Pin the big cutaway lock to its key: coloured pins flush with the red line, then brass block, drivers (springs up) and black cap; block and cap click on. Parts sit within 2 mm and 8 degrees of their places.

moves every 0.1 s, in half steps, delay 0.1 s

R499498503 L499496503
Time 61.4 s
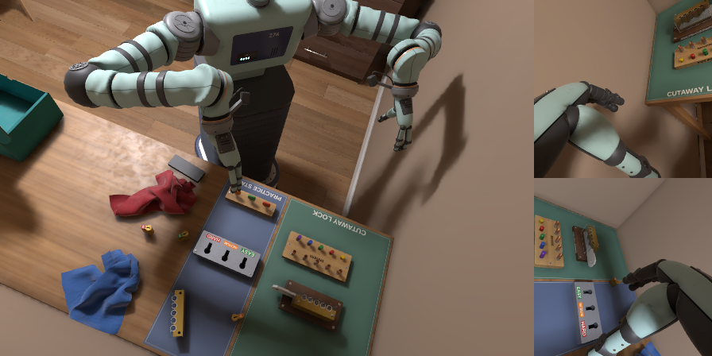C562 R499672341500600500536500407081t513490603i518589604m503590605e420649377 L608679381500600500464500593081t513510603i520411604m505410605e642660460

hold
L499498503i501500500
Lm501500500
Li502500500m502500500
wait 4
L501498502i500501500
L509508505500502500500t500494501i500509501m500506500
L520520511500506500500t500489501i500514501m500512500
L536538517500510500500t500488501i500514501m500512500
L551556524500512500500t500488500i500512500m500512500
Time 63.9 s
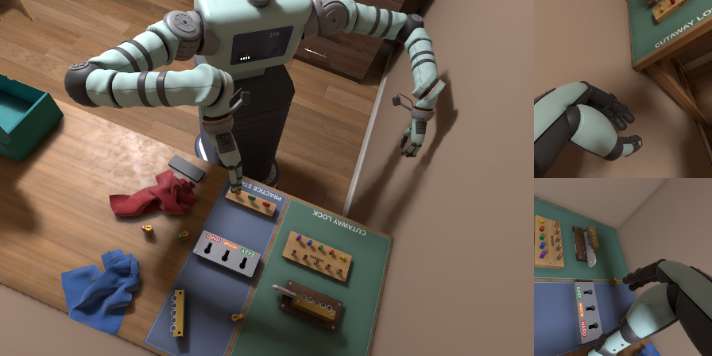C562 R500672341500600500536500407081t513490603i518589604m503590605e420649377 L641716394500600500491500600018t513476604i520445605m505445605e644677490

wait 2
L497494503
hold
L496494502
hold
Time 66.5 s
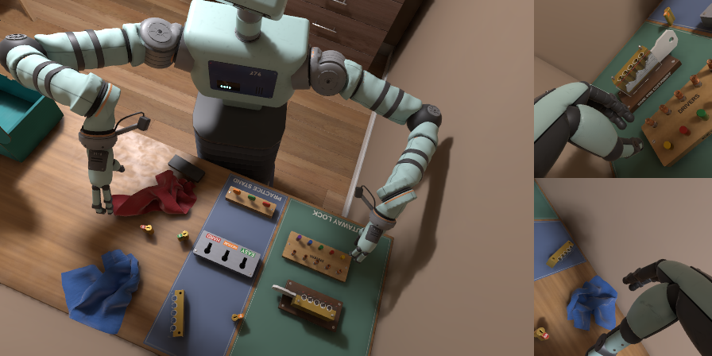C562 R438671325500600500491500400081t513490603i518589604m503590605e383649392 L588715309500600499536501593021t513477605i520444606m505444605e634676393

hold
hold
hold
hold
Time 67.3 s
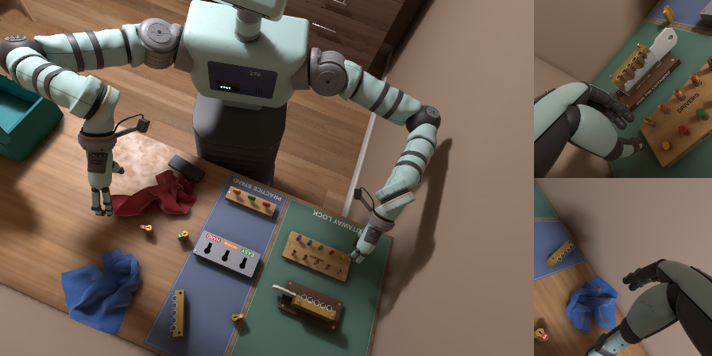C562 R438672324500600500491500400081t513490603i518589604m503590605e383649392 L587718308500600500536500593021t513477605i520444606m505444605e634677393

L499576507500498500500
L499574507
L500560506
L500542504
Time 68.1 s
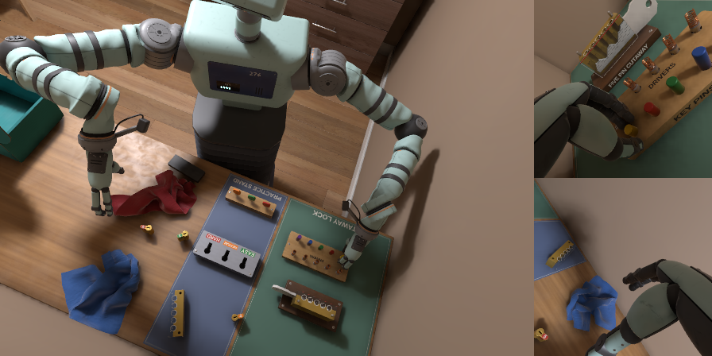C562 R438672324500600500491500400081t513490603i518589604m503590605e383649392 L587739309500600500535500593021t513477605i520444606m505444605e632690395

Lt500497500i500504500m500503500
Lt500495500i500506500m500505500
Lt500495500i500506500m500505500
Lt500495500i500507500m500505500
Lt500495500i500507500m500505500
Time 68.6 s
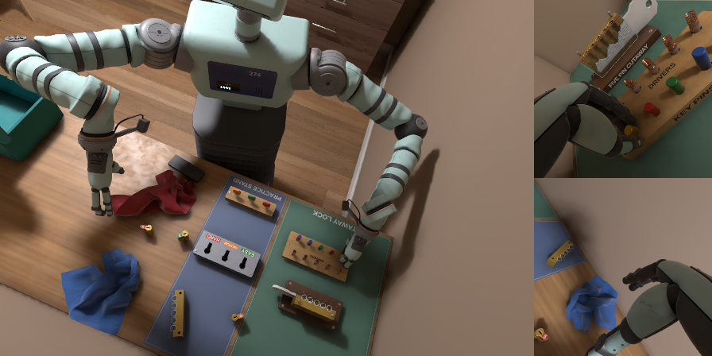C562 R438672324500600500491500400081t513490603i518589604m503590605e383649392 L587739309500600500535500593011t513473605i520450606m505448605e632690395

Lt500495500i500507500m500506500
Lt500497500i500503499m500501500
Lt500494498i499504498m500503498
Lt501490496i498505497m500505497
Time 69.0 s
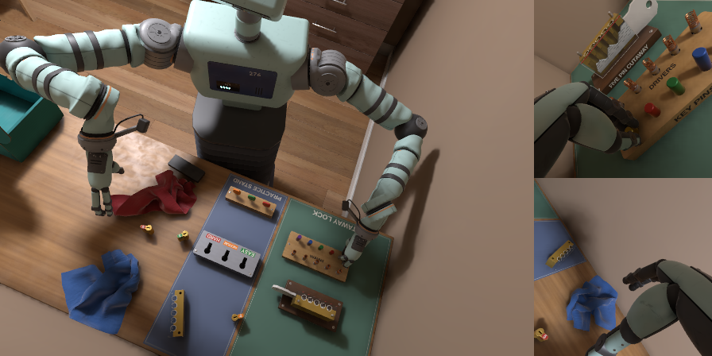C562 R438672324500600500491500400081t513490603i518589604m503590605e383649392 L587739309500600500535500593006t513471605i521454606m505451606e632690395

Lt501487495i498506497m500507496
L501494502
L501480502i499507498m499507497
L498460501500498500500
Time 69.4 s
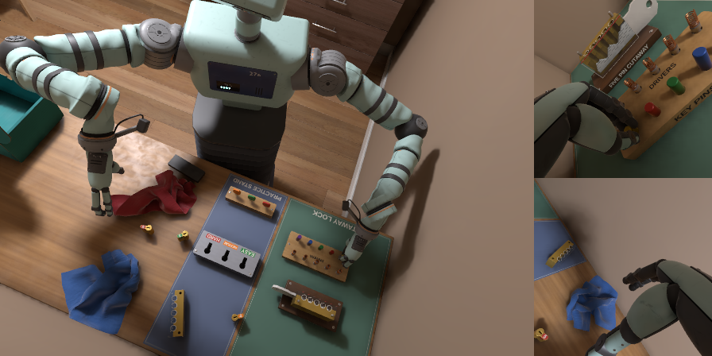C562 R438672324500600500491500400081t513490603i518589604m503590605e383649392 L587737309500600500535500594004t513469604i520455605m506451605e633689395

L495434498500490500500m499508497
L488414492500482500500
L467418473500476500500
L446436454500472500500
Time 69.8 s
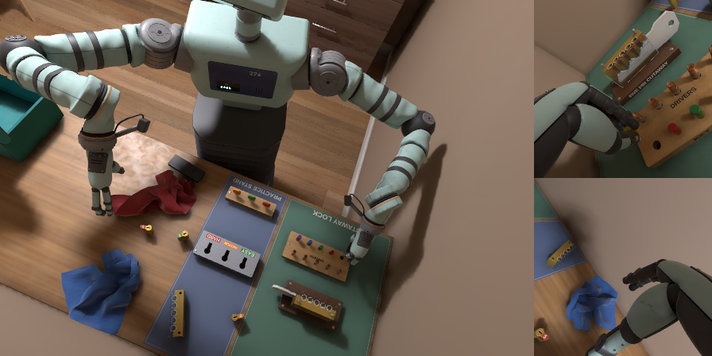C562 R438672325500600500491500400081t513490603i518589604m503590605e383649392 L584722306500600500523500597002t513468604i520457605m505451606e632682389

L431462440500472500500
L424484434498476501500
L422494433498478501500
L422496433499478498500
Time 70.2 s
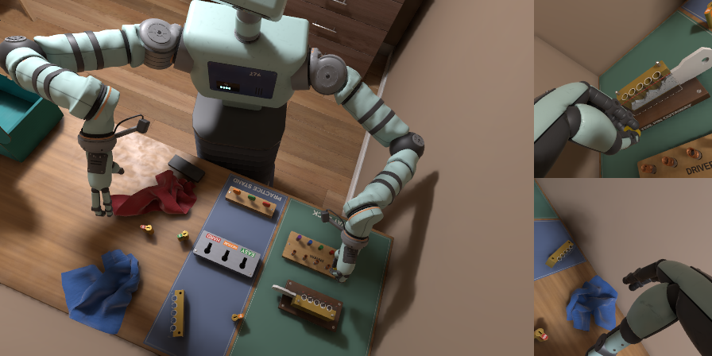C562 R438672324500600500491500400081t513490603i518589604m503590605e383649392 L568717291500600500504500600002t513468604i520457605m505451606e618686370

L425498436499478498500
L432500442498480501500
L456512462498488501500
L480522484
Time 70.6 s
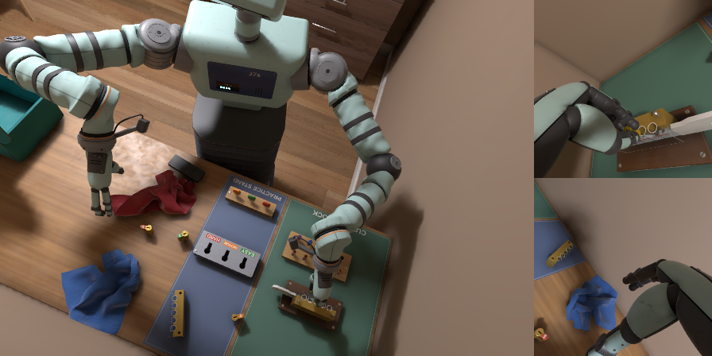C562 R438672324500600500491500400081t513490603i518589604m503590605e383649392 L554718279500600501490500599002t513468604i520457605m505451606e601688357

L495516498498498501500i498503498m500509495
hold
hold
Li499504499m499508496
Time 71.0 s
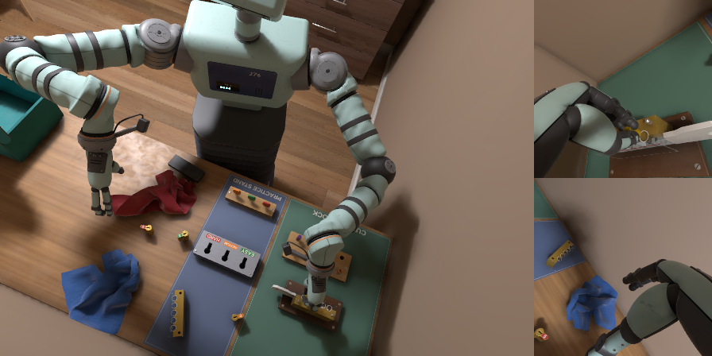C562 R438672325500600500491500400081t513490603i518589604m503590605e383649392 L553720278500600500489500599002t513468604i520456605m505451606e600689357

hold
L499502503
L500506504
L502508504
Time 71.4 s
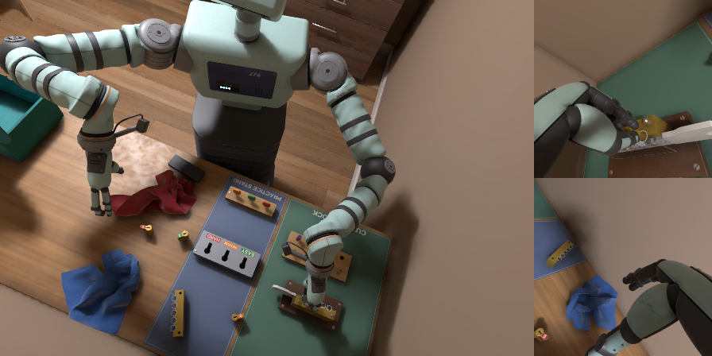C562 R438672324500600500491500400081t513490603i518589604m503590605e383649392 L553721278500600500489500599002t513468604i520457605m504451605e600689357

L501510502
L499512503
L499512503
L501508502
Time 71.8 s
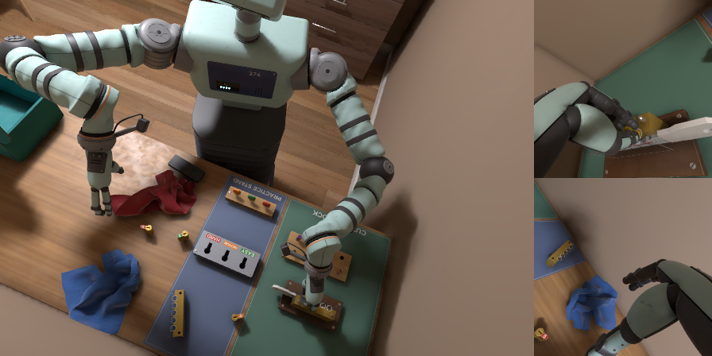C562 R438672325500600500491500400081t513490603i518589604m503590605e383649392 L553724278500600500489500599002t513468604i520457605m504451605e600691357

hold
hold
hold
Lt500495498i499502499m500504498
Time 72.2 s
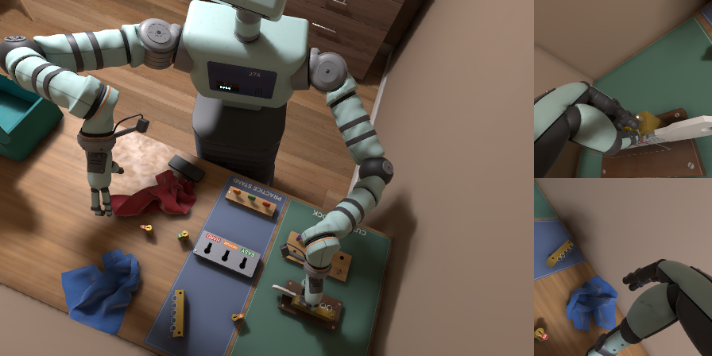C562 R438672325500600500491500400081t513490603i518589604m503590605e383649392 L552725278500600500489500599002t513468604i520457605m504451605e600691357

L503496501t500501500i500501500m500501500
L501494502i500499500m500499500
L501492502t500501500i500498500m500498500
L502480504t500501500i500497500m500498500
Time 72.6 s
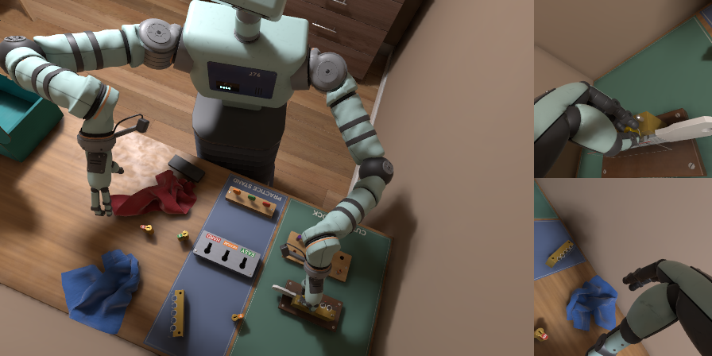C562 R438672324500600500491500400081t513490603i518589604m503590605e383649392 L553724278500600500489500599005t513470604i520456605m504450606e600691357

L507470510500502500500t500502500i500496500m500497500
L523476534500512500500t500507500i500489500m500493499
L545492559500524500500m501495499
L558504575500530500500m501497500
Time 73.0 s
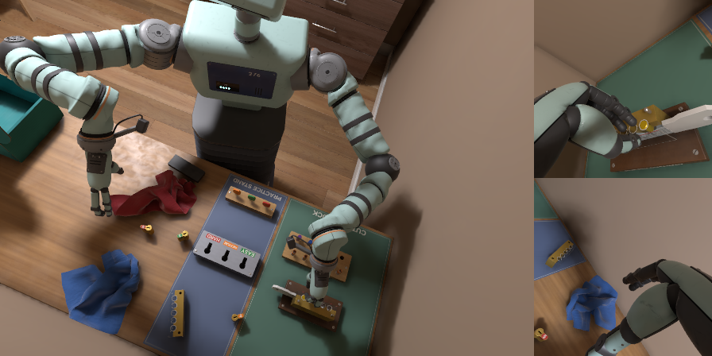C562 R438672324500600500491500400081t513490603i518589604m503590605e383649392 L556720283500600500496500600015t513474604i520449605m504445605e604689359

L562510580500530500500
L561514583500532500500
L560516581502532499500e569486586
L556524576502532499500
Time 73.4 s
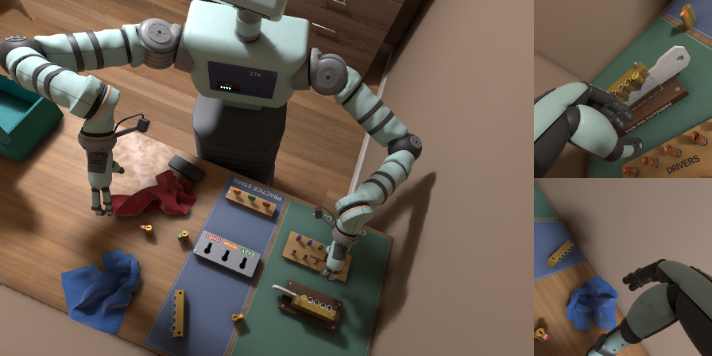C562 R438672325500600500491500400081t513490603i518589604m503590605e383649392 L570723300500600499519501598021t513477604i520444605m505443605e622688376

L550534568503530501500
L532546545503518501500
L515554520
L505544507
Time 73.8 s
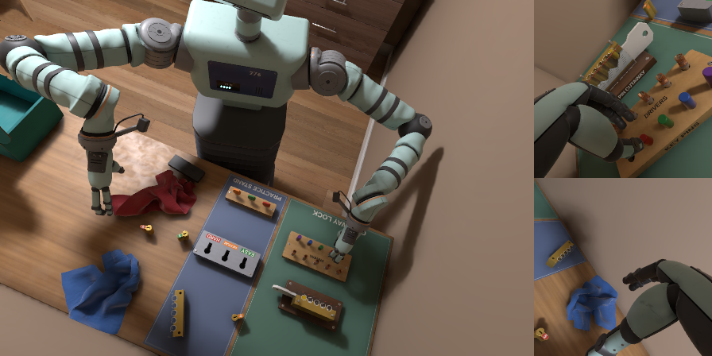C562 R438672325500600500491500400081t513490603i518589604m503590605e383649392 L579732312500600499536500593021t513477604i520444605m505443605e632685392

L500526504
L499510503
L499502503
hold
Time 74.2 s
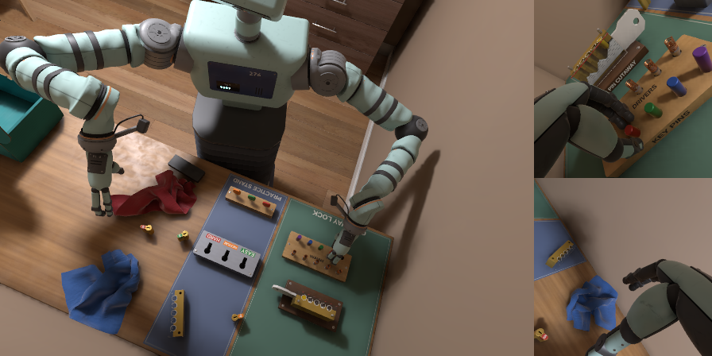C562 R438672324500600500491500400081t513490603i518589604m503590605e383649392 L579738312500600500536500593021t513477604i520444605m505443605e632689393

hold
Lt500497500i500503500m500503500
Lt500495500i500505500m500505500
Li500505500m500506500
Lt500496500i500505500m500506500
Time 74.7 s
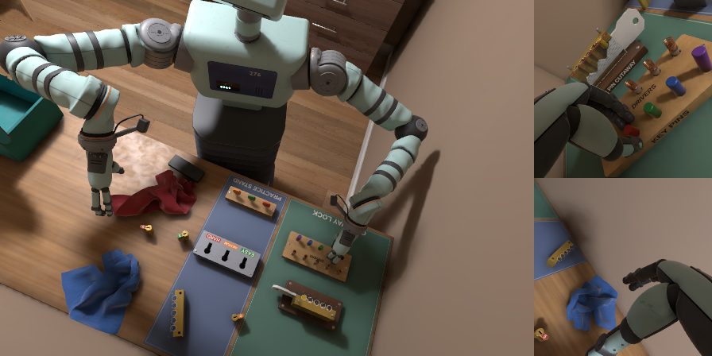C562 R438672324500600500491500400081t513490603i518589604m503590605e383649392 L579738312500600500536500593015t513474604i520447605m505447606e632689393

Lt500496500i500505500m500506500
Li500505500m500506500
Lt500496500i500506500
Lt500499500i499502500m500502499
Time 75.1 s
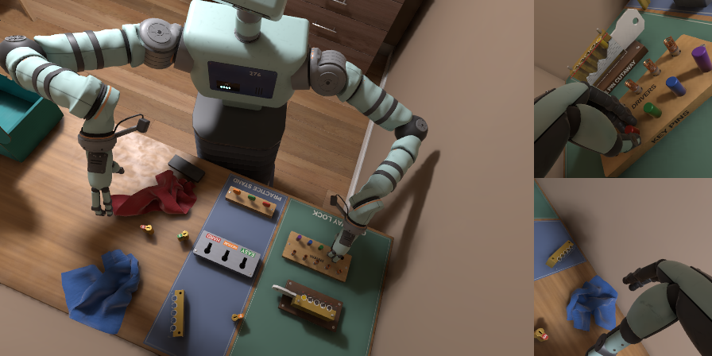C562 R438672324500600500491500400081t513490603i518589604m503590605e383649392 L579738312500600500536500593007t513471605i520452606m505452606e632689393

Lt500494498i499503499m500503498
Lt501489496i498504498m500505497
L501494502
L501482502t500493497i499504498
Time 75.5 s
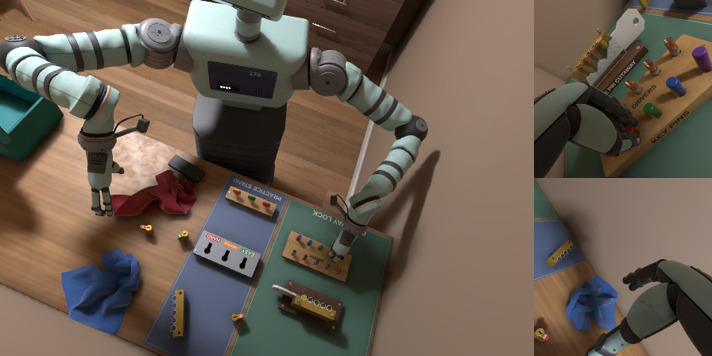C562 R438672324500600500491500400081t513490603i518589604m503590605e383649392 L579738312500600500536500593005t513470604i520453606m505453606e632689393

L499464503t500494498
L497440499
L494418492t500493498
L486418471
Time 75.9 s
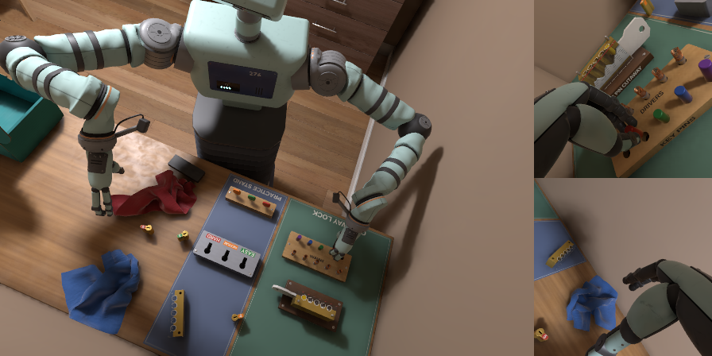C562 R438672325500600500491500400081t513490603i518589604m503590605e383649392 L579729312500600500536500593005t513470604i520453605m506453606e633682391

L474432448
L465456428
L460478417
L459490413t500491497
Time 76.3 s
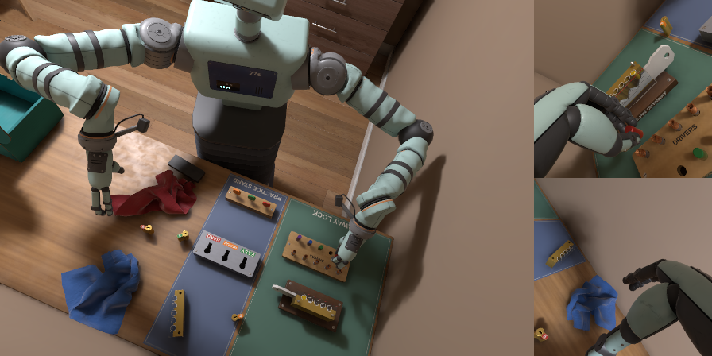C562 R438672324500600500491500400081t513490603i518589604m503590605e383649392 L573716299500600501536500593005t513470604i520453605m506453606e624683376

L459496413t500490497i499505498m499505497
L461500419t501489496m499506497
L466502430
L477512456
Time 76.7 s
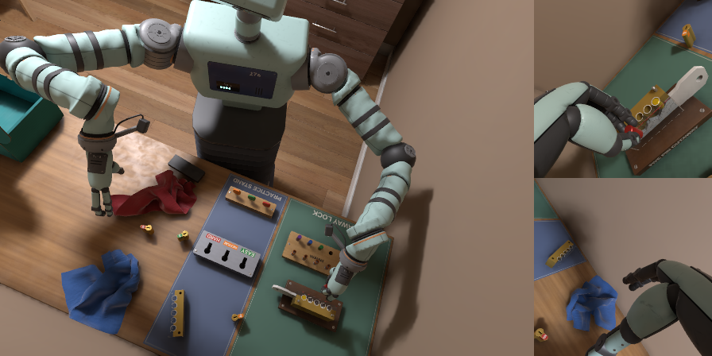C562 R438672324500600500491500400081t513490603i518589604m503590605e383649392 L565716282500600501536499593004t513470604i520453605m505453605e612685364

L490520481t500490497
L498512496
hold
L501498502
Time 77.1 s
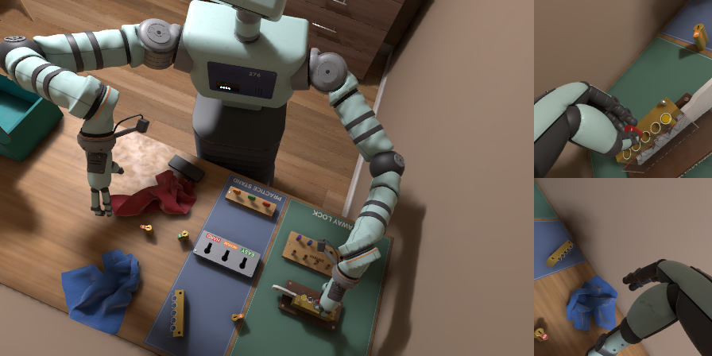C562 R438672324500600500491500400081t513490603i518589604m503590605e383649392 L561719275500600500536500593004t513469604i520453605m505453605e606687360

hold
L499498503
L499502503
L499506503
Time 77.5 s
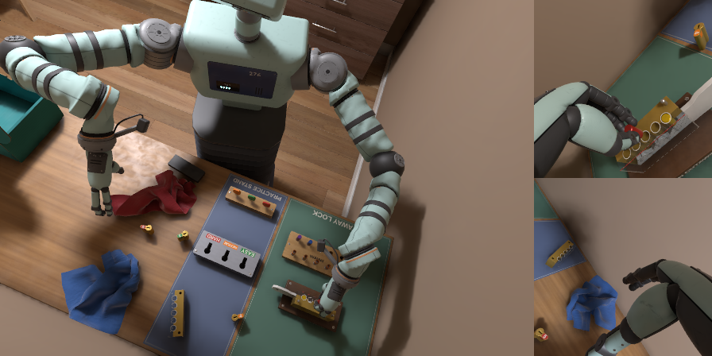C562 R438672324500600500491500400081t513490603i518589604m503590605e383649392 L561720275500600500536500593004t513469604i520453605m505453605e606687360

L500510504
L500512504
L501514502
L501516502
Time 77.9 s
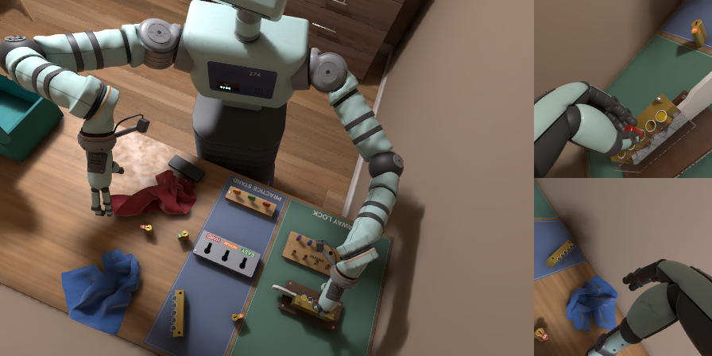C562 R438672324500600500491500400081t513490603i518589604m503590605e383649392 L561722275500600500536500593004t513469604i520453605m505453605e606688360

hold
L501500502
hold
hold
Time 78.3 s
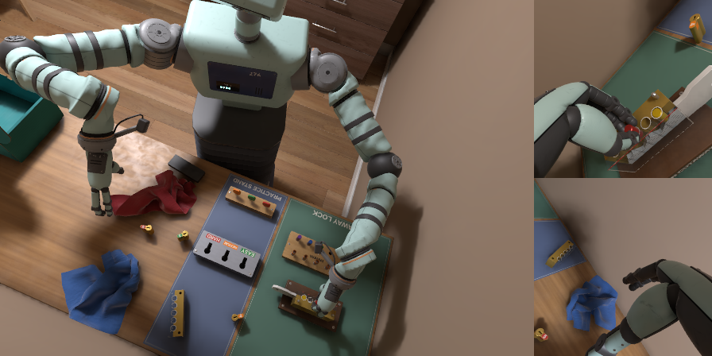C562 R438672324500600500491500400081t513490603i518589604m503590605e383649392 L561725275500600500536500593004t513469604i520453605m505453605e606690361

Lt499493498i499505498m500504498
L499494503t500498499i500502499m500501499
L499492503t500501500i500499500m500499500
L501490502t500501500i500498500m500499500
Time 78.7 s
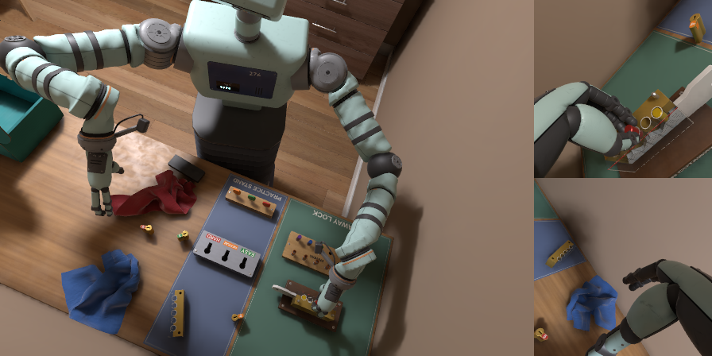C562 R438672324500600500491500400081t513490603i518589604m503590605e383649392 L561725275500600500536500593005t513470604i521452605m505453605e606689361

L502480504t500501500i500498500m500498500
L502472510t500502500i500497500m500497500
L507478538t500506500i500493500m500492500
L514490570t500506500
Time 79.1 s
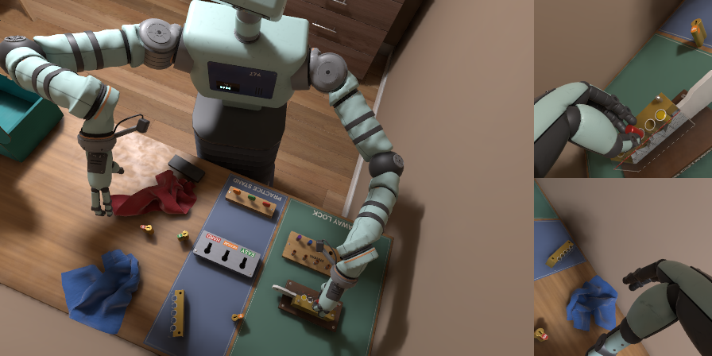C562 R438672324500600500491500400081t513490603i518589604m503590605e383649392 L562721276500600500536500593009t513472604i521450605m505451605e607688361

L520502589t500504500i499496500
L521512595
L520514598e554502566
L521516595
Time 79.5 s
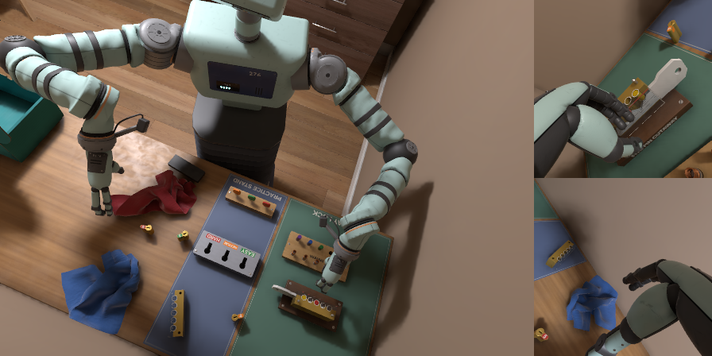C562 R438672325500600500491500400081t513490603i518589604m503590605e383649392 L565722293500600499535501594020t513477604i520444605m505444605e620687373

L519524592
L518534584
L512544554
L504550524
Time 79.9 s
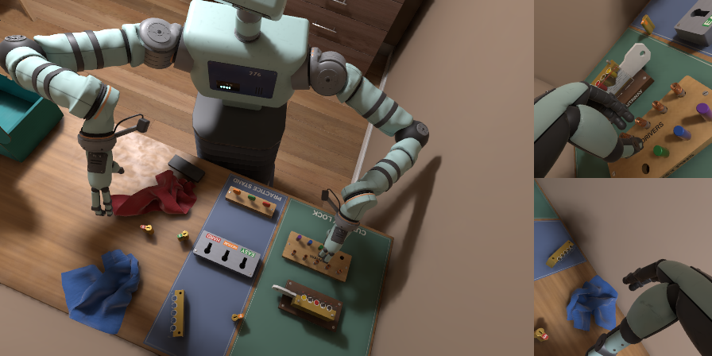C562 R438672325500600500491500400081t513490603i518589604m503590605e383649392 L570728313500600499536501593021t513477604i520444605m505444605e630686388

L501540508
L499526503500500500500
L499510503
hold
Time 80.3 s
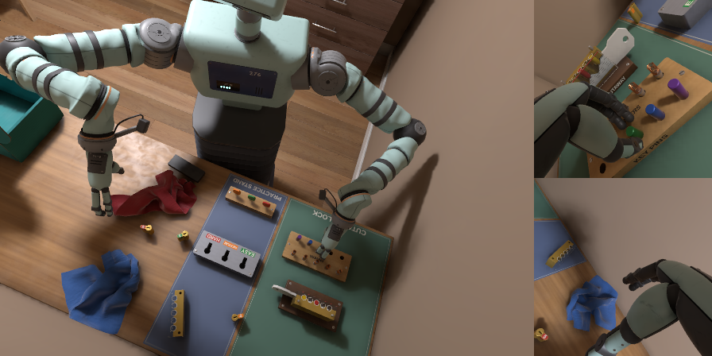C562 R438672324500600500491500400081t513490603i518589604m503590605e383649392 L570737316500600500536500593021t513477604i520444605m505444605e630690391

hold
hold
Lt500498500i500502500m500503500
Lt500496500i500505500m500505500
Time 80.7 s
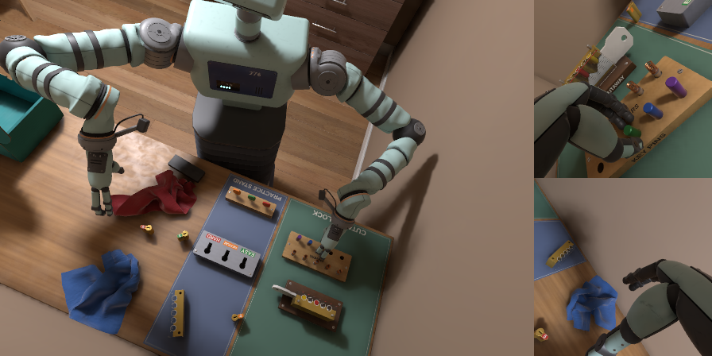C562 R438672325500600500491500400081t513490603i518589604m503590605e383649392 L570737316500600500536500593020t513477604i520444605m505444605e630690391

Lm500505500
Lt500496501i500505500m500506500
Li500505500m500506500
Lt500496500i500505500m500506500
